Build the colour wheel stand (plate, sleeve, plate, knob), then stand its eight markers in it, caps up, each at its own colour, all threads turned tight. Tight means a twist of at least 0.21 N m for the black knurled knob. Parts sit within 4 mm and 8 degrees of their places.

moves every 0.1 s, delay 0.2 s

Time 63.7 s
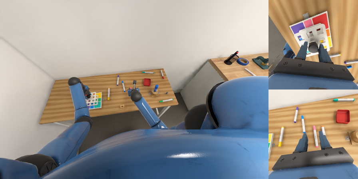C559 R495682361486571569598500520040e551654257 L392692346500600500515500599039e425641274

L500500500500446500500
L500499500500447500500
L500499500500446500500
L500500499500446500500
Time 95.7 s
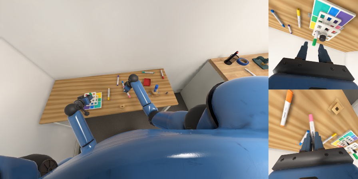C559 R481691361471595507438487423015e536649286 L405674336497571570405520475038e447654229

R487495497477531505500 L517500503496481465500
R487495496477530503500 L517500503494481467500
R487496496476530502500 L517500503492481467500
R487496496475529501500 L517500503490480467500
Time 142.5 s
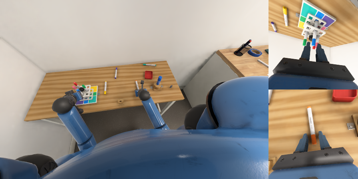C559 R511683358488577563598500519038e554653251 L400642327470571564410500457023e443654236

hold
hold
hold
hold
hold
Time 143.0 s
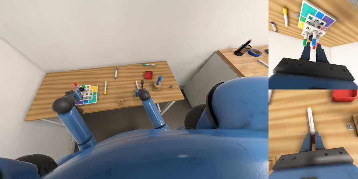C559 R511683358488577563598500519015e554653251 L400642327470571564410500457023e443654236

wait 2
R498492500
R494484500500500501500
R482476500499501504500
R467469501499503507500
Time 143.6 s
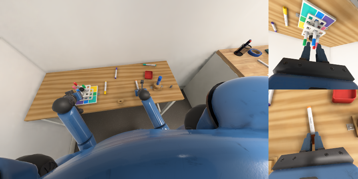C559 R510680358487577563598500519015e553653252 L400642327470571564410500457023e443654236

R456468501497506514500
R450468501494509522500
R446469500490512528500
R445470500487514531500
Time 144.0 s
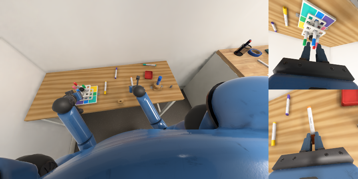C559 R491666358476576561597522510015e547654263 L400642326470571564410500457023e443654236

R444471499483514532500
R444472498479513531500
R444473498476513529500
R444474498474513526500
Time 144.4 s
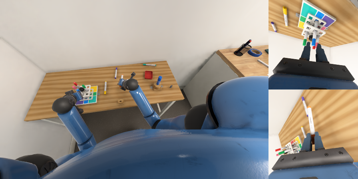C559 R466653358453573549575563479015e537652276 L400642327470571564410500457023e443654236

R445476498471512523500
R445477498468512521500
R445477497466512518500
R446478497464511514500
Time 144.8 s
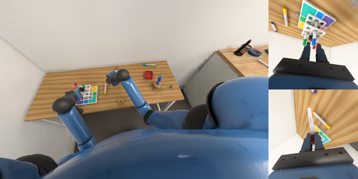C559 R442642357434570529542565437015e524645290 L400642326470571564410500457023e443654236

R447480497464510510500
R446482497464509507500
R444485498468508504500
R445488499475506501500
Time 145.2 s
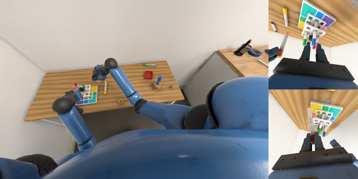C559 R417633355426567501522526406015e509632303 L400642326470571564410500457023e443654236

R452495499484504500500
R462502500492503500500
R474506501
R486506501
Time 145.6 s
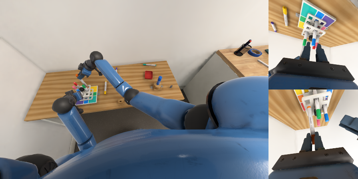C559 R396631355425565488515499401015e496617310 L400642326470571564410500457023e443654235

R494504501
R499502501500500500500
hold
hold
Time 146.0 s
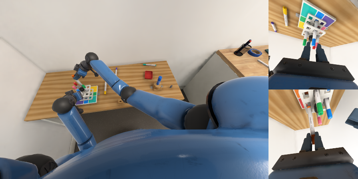C559 R391632355425565488515499401015e493615310 L400642326470571564410500457023e443654236

hold
R500503500
R500507500
R500510500
R500512500
